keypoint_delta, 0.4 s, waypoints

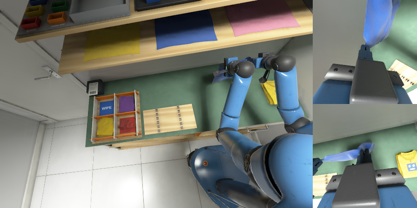R 466 719 539, -7 75 66, 99 1 10, 3. L 305 718 522, -7 74 67, 7 67 -74, 2. Base. Camera 1044, -10 92 38, 99 11 0

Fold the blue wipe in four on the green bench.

R498500500496500499505500500 L498500500500497503500503496 B500492500
